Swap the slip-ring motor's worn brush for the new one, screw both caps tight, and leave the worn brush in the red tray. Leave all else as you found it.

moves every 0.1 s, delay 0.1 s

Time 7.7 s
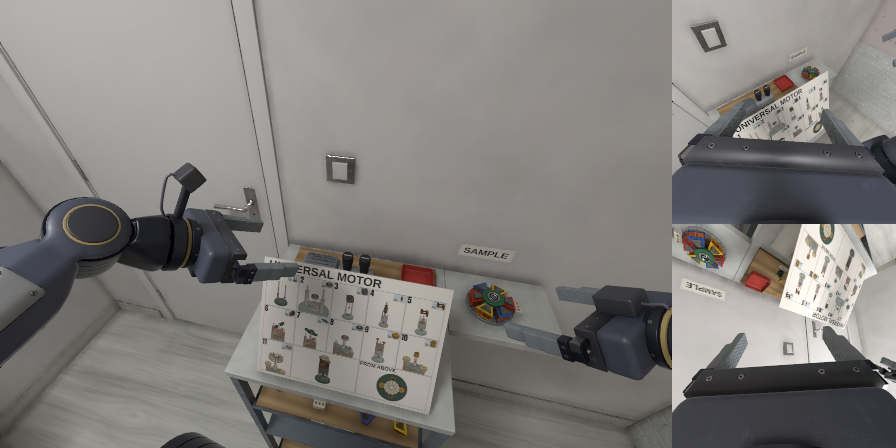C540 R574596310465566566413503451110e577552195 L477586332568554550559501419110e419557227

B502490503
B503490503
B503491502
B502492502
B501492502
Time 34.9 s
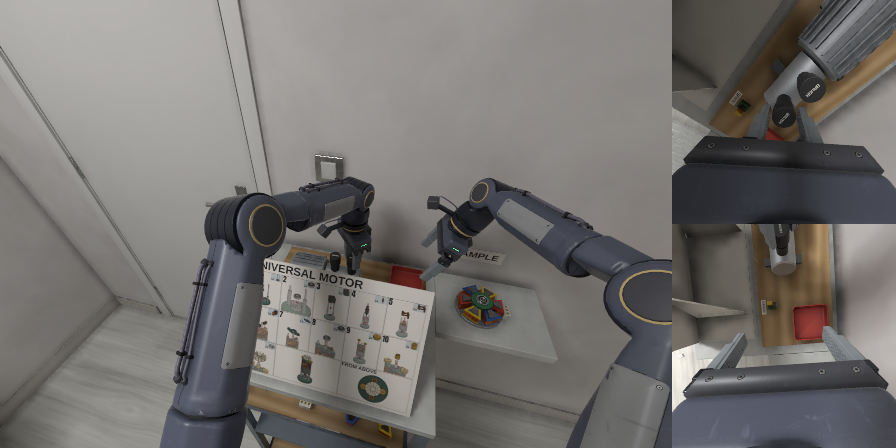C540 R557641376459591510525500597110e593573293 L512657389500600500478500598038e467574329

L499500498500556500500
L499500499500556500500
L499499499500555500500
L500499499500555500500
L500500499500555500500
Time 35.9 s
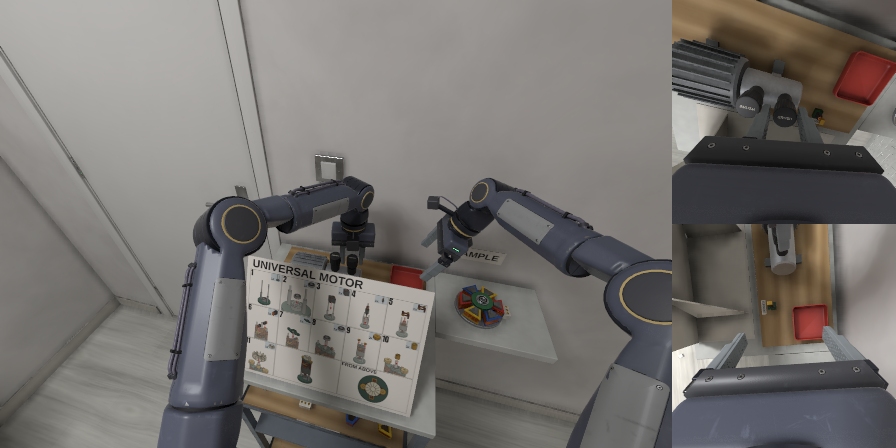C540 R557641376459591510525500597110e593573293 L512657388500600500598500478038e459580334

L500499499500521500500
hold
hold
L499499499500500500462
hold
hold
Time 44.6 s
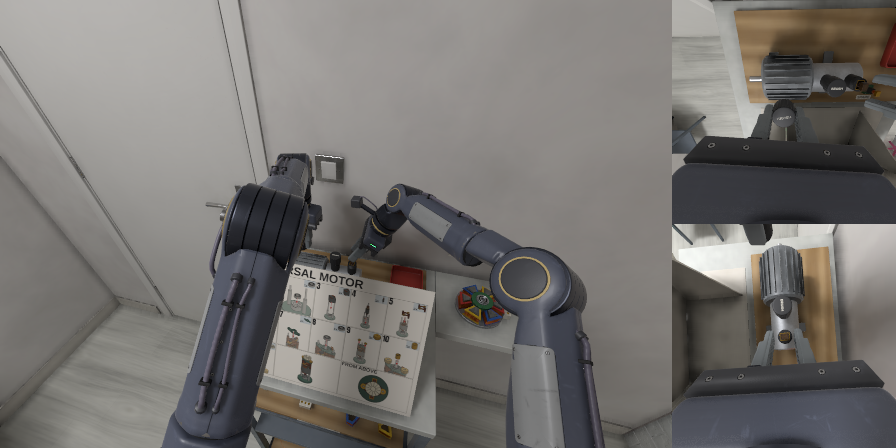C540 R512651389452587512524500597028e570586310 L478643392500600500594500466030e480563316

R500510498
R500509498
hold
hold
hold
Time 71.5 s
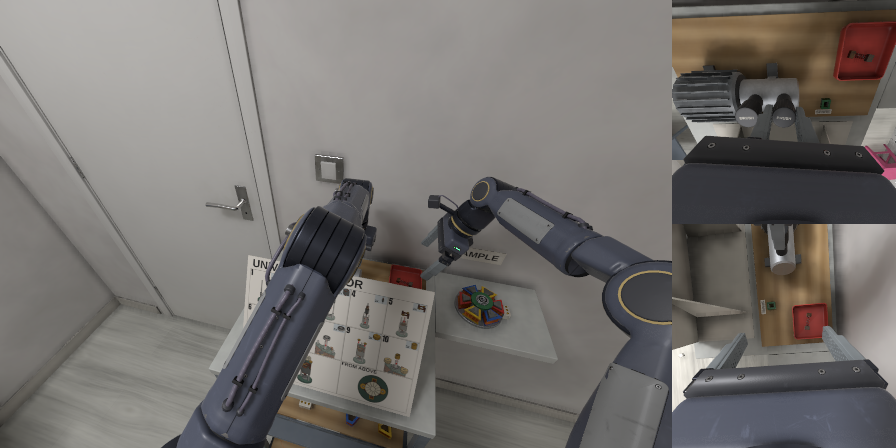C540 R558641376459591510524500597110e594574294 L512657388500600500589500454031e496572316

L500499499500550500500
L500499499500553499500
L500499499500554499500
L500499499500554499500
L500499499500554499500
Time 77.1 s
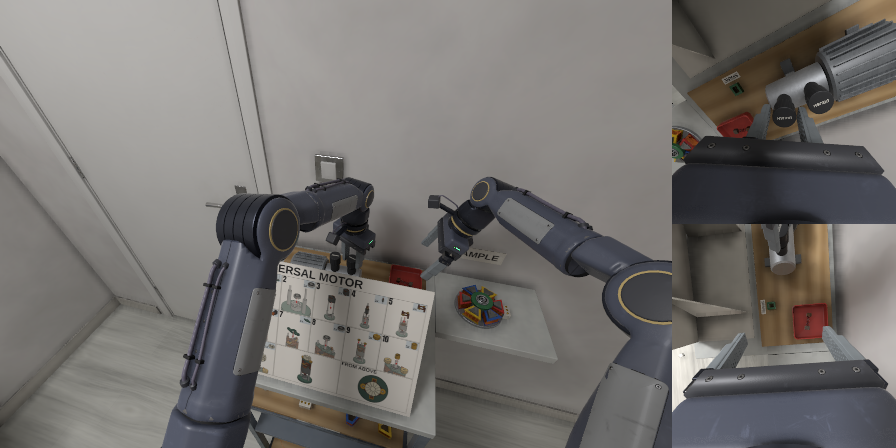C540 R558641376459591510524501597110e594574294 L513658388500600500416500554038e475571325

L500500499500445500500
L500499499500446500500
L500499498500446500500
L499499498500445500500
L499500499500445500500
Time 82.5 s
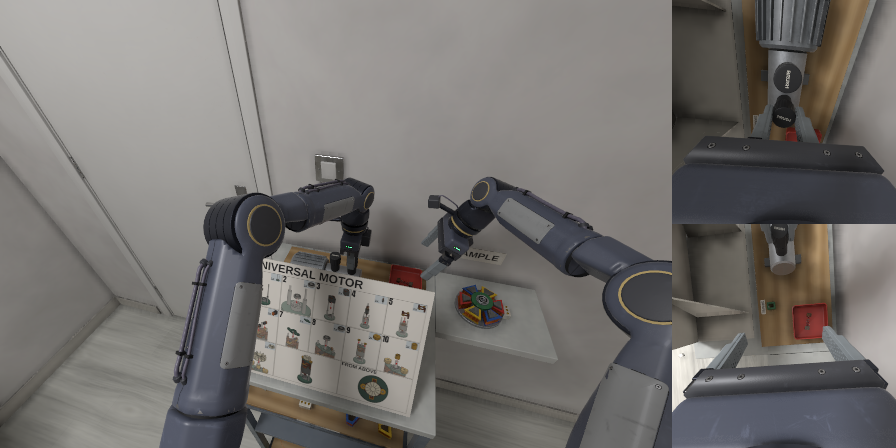C540 R558641376459591510524501597110e594574293 L513658388500600500543500590030e466574330

L500499499500554500500
L500499499500553500500
L500499499500551500500
L500499499500545500500
L500499499500535500500
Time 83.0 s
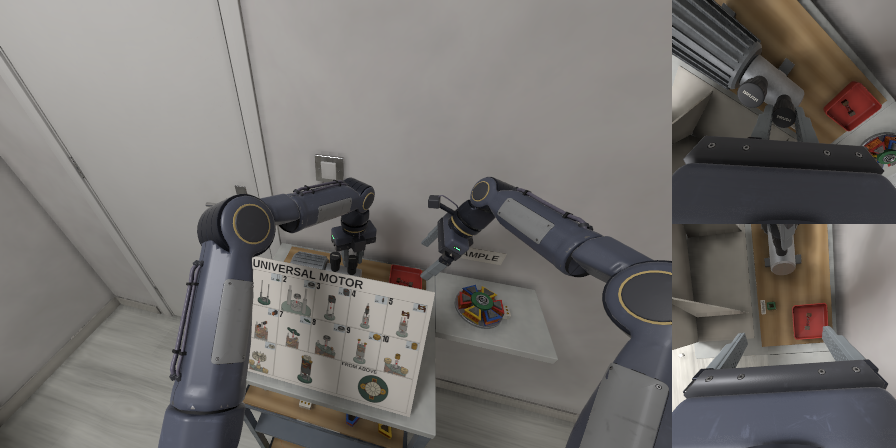C540 R558641376459591510524500597110e594574294 L513658388500600500599500515030e462578332

L500499499500525500500
L500499499500519500500
L500499498500514500500
L500499498500512500500
hold
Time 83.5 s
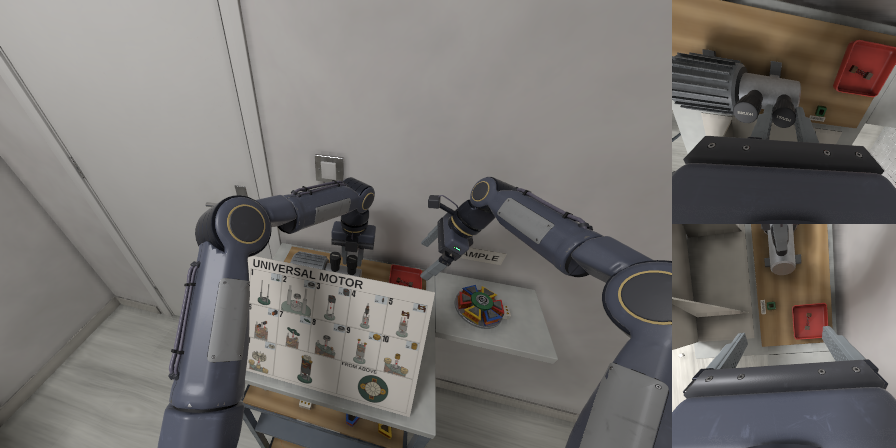C540 R558641376459591510524501597110e594574294 L513658388500600500598500479031e461579333

L500499499500504500500
hold
hold
L500499499500505500500
L500499499500509500500
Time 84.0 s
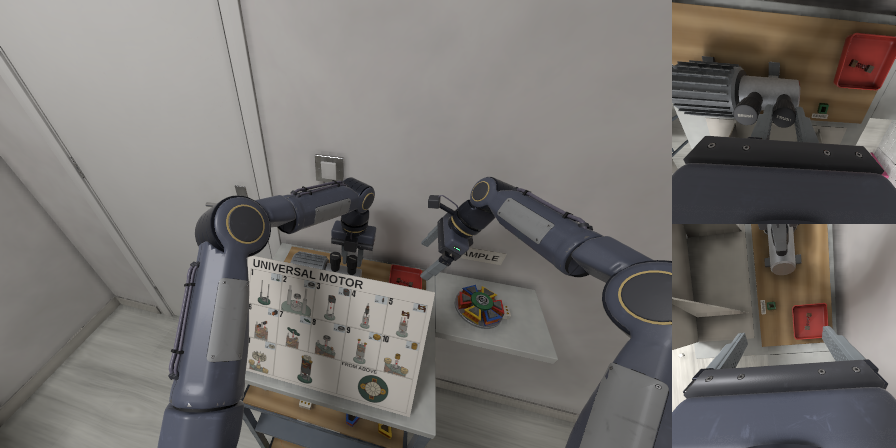C540 R558641376459591510524500597110e594574294 L513658388500600500597500474030e461579333

L500499499500513500500
L500499498500515500500
L500499498500514500500
L500499498500511500500
L500499499500507500500
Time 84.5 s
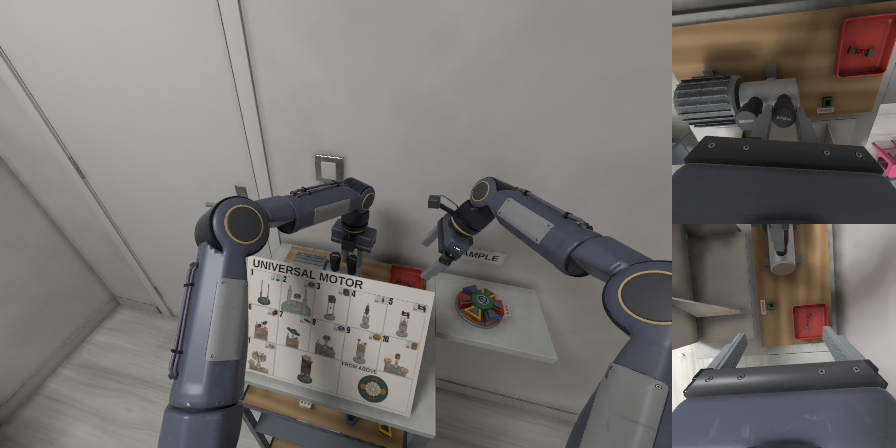C540 R558641376459591510524501597110e594574294 L513658388500600500589500455032e460580333

hold
hold
L500499499500501500510
L500499499500501500508
hold
hold
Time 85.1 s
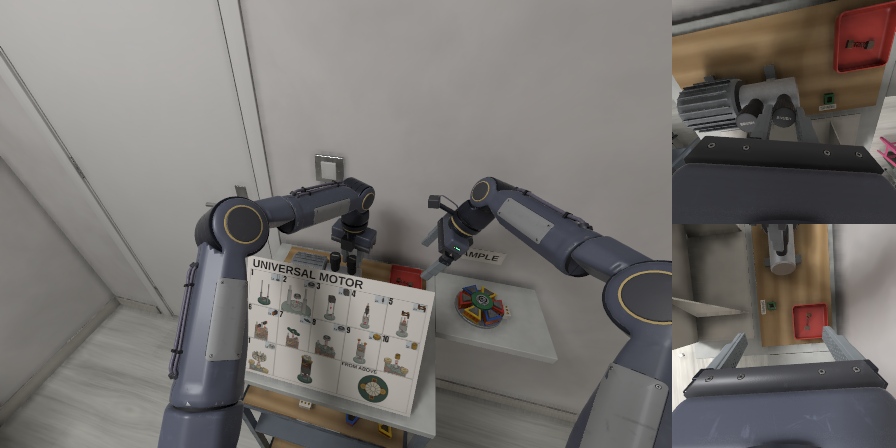C540 R558641376459591510524501597110e594574294 L513658388500600500588500452036e460580334

hold
hold
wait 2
L500494499
L500488499
L500482499
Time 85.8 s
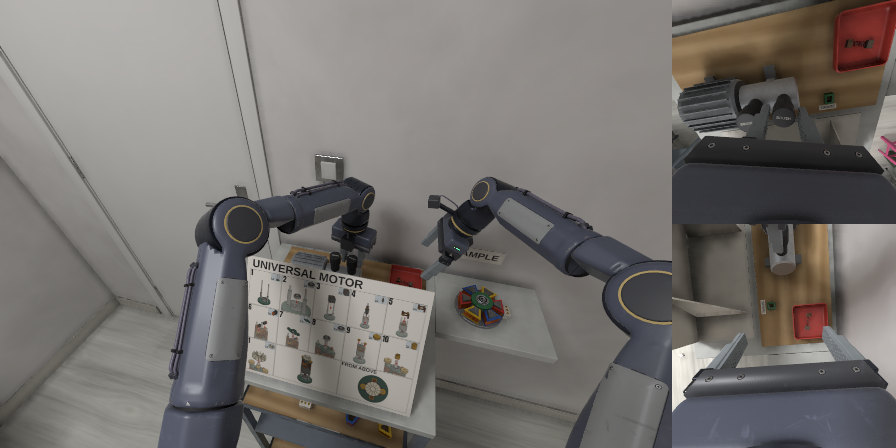C540 R558641376459591510524501597110e594574294 L513657388500600500587500451039e460579333

L498479499500499499500
L495479500500495499500
L492482501500491500500
L489489501500487501500
L487495502500485500500
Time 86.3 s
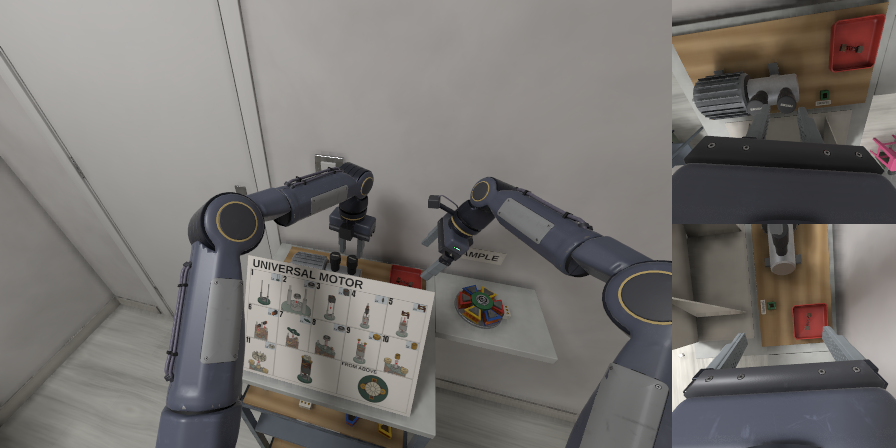C540 R558641376459591510524501597110e594574294 L511647389500600500592500460039e458575331

L486499502500484500500
L486499502500483500500
L487499502500483500500
L487501503500485500500
L488508502500487500500
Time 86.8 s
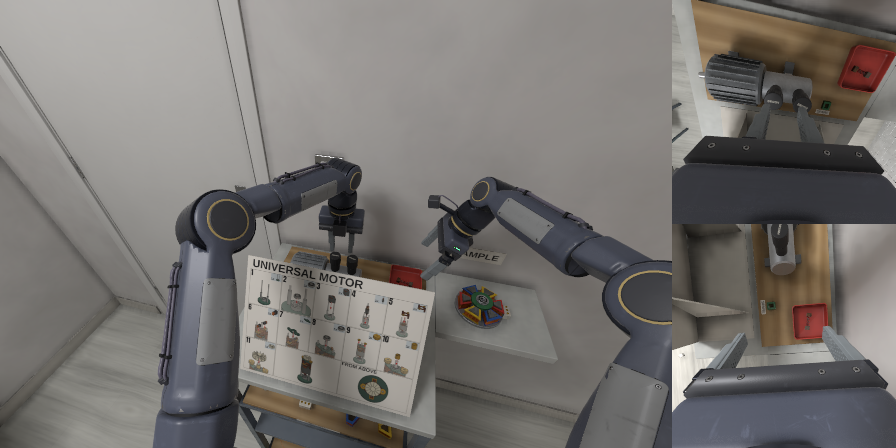C540 R558641376459591510524501597110e594574294 L503647391500600500599500489039e455574330

L491514501500490500500
L495518500500494500500
L499519499
L500517499
L500513499
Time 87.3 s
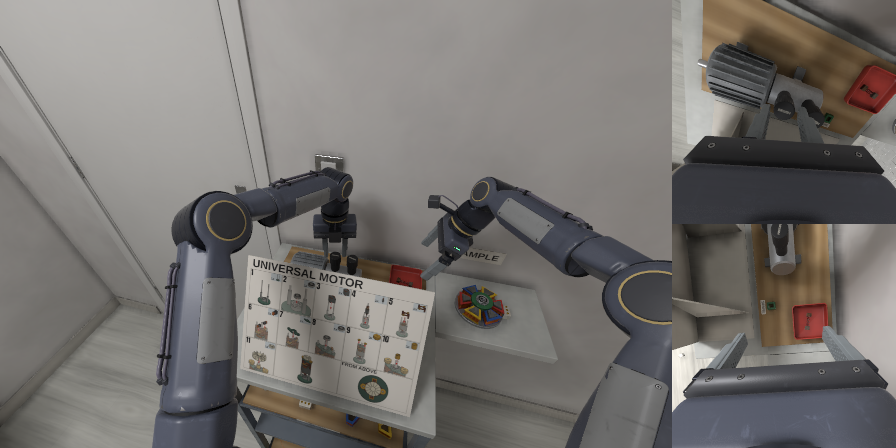C540 R558641376459591510524501597110e594574294 L500655391500600499600500502039e454576331

L500507499
hold
hold
L500499499500500500461
hold
hold
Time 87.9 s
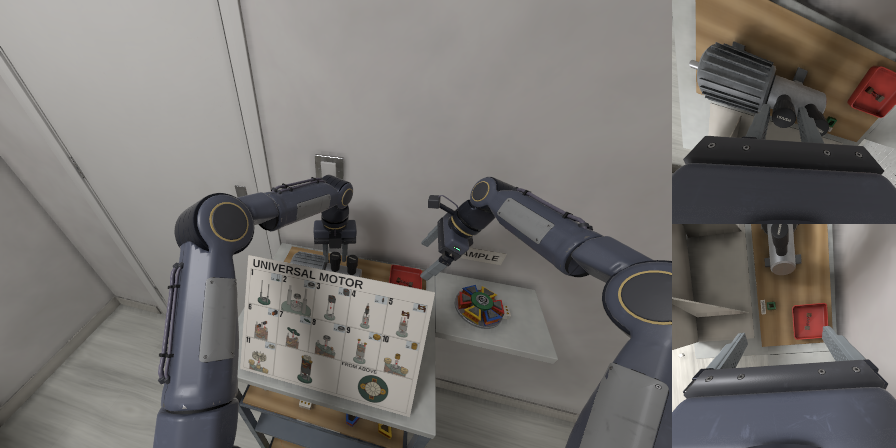C540 R558641376459591510524501597110e594574294 L500658392500600500600500502039e454577332

hold
hold
hold
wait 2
L499499498501507500500
L499499499501514500500
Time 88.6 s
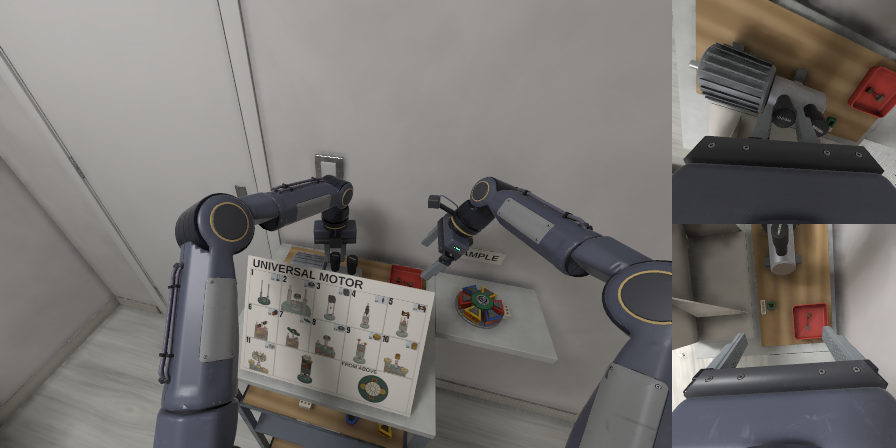C540 R558641376459591510524501597110e594574294 L500658392500600500600500498030e454577332

L500499499500516500500
L500499499500516500500
L500499499500516500500
L499499499500515500500
L499499499500513500500
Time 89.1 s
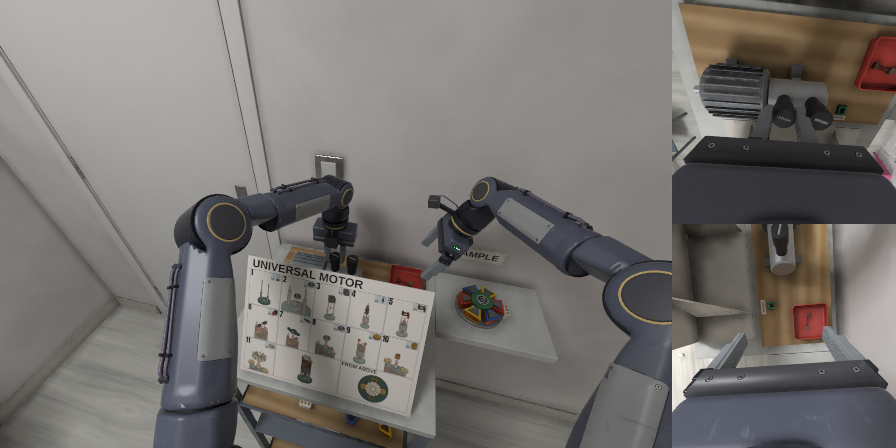C540 R558641376459591510524500597110e594574294 L500658392500600500596500471030e453578332

L499499499500511500500
L499499499500507500500
hold
hold
L499499498501502500510
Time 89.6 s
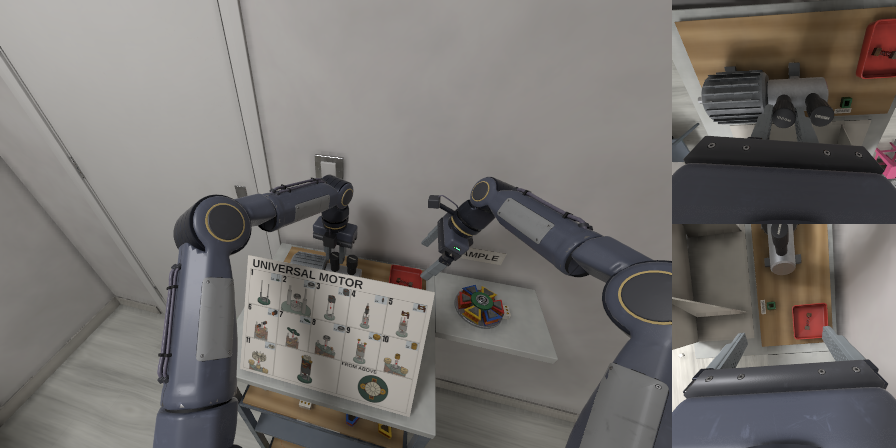C540 R558641376459591510524501597110e594574294 L500658392500600500593500462030e453578333

L499499498501501500509
L499499498500501500500
L500499499
L501498499
L501494499
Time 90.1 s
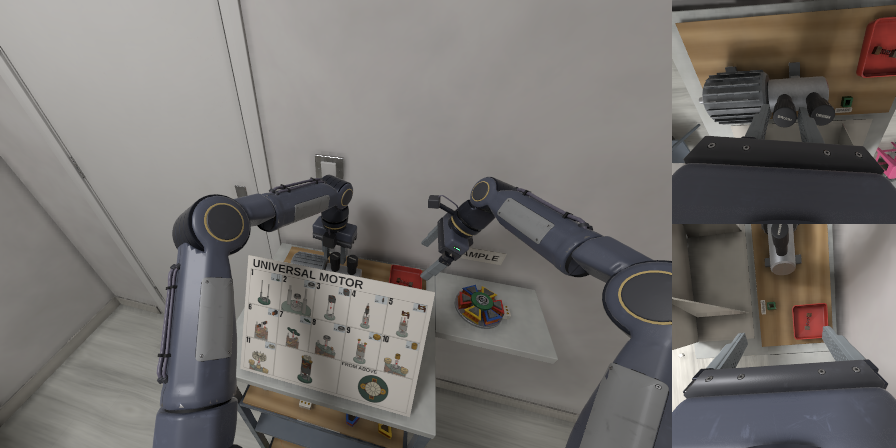C540 R558641376459591510524500597110e594574294 L500658392500600500592500461039e453578332

L500489499
L499483499
L499477499500500500504
L498468498501499500500
L496460497503498499524
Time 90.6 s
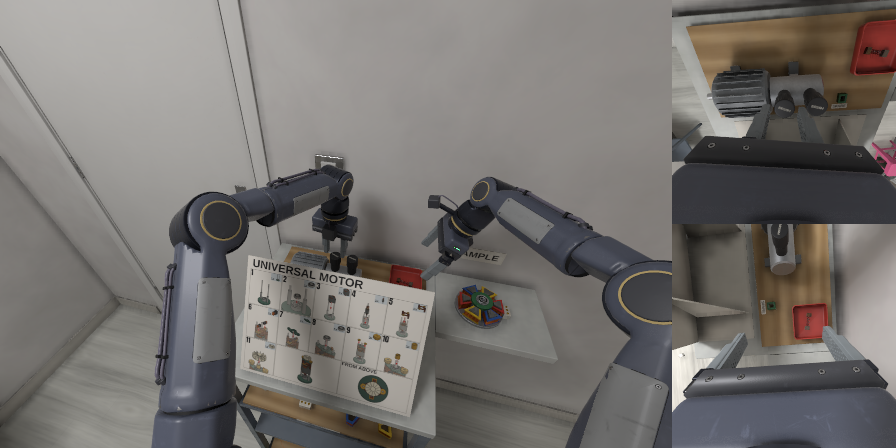C540 R558641376459591510524501597110e594574294 L500648391500600500592500461039e452574330

L490462494507495497500
L484469492511492496540
L481476492512490496526
L481478492512490495530
L482480492511491495500
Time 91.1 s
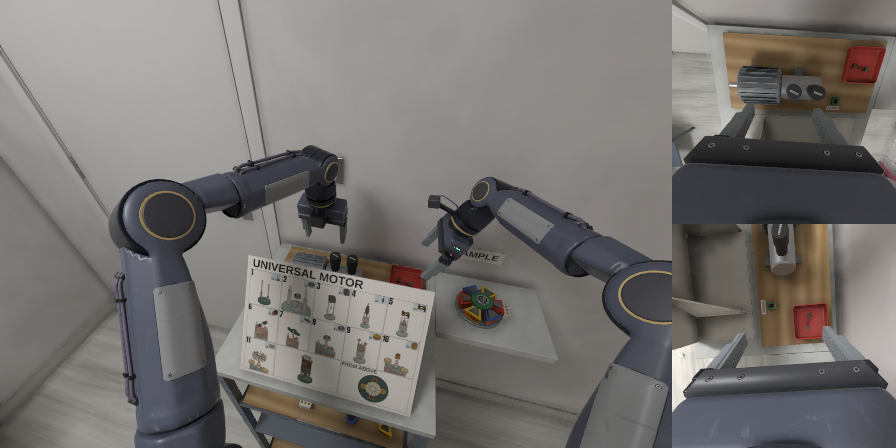C540 R558641376459591510524501597110e594574294 L492632389506598519597499475097e442560316

L482481492511491496513
L486485494509493497500
L491490496506496498500
L496495498503498499500
L499498499
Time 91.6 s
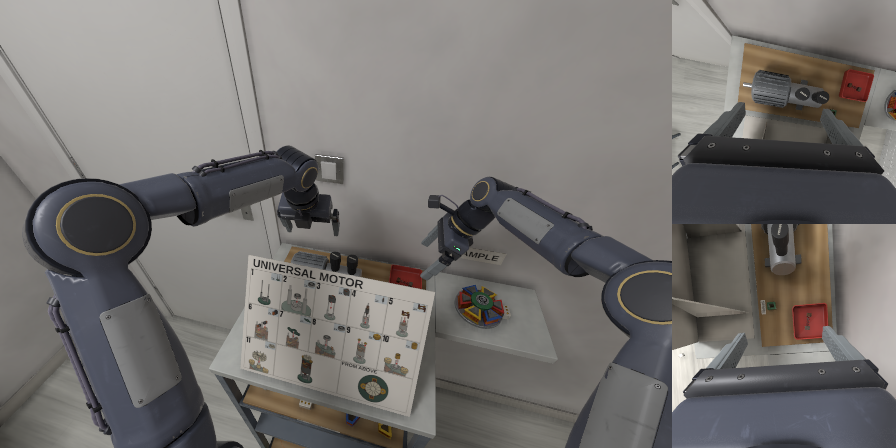C540 R558641376459591510524501597110e594574294 L486625386508594534599497485110e436554304

hold
hold
hold
hold
hold
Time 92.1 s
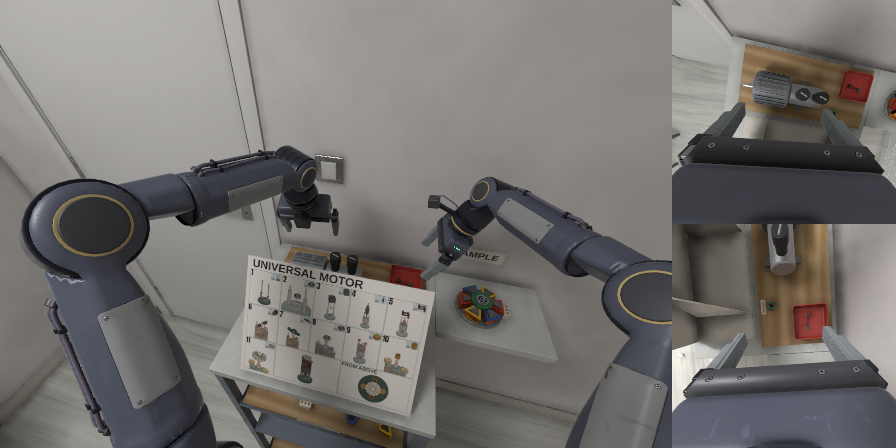C540 R558641376459591510524501597110e594574294 L486625386508594533599497485110e436554304

hold
hold
hold
hold
hold
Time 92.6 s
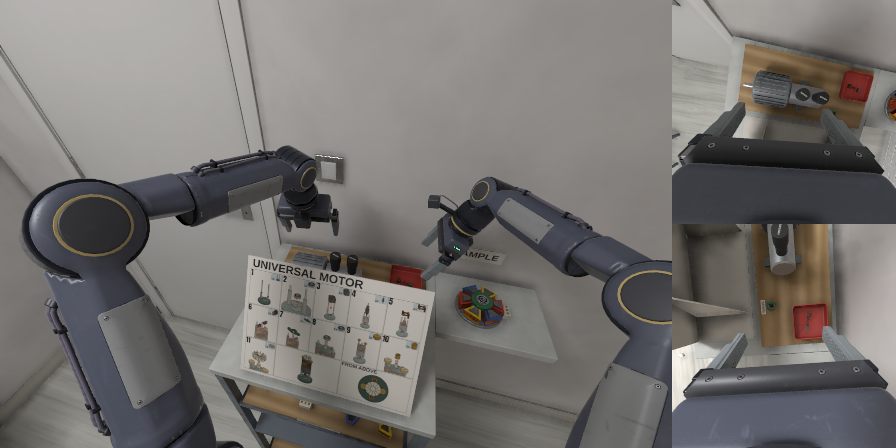C540 R558641376459591510524501597110e594574294 L486625386508594533599497485110e436554304

done
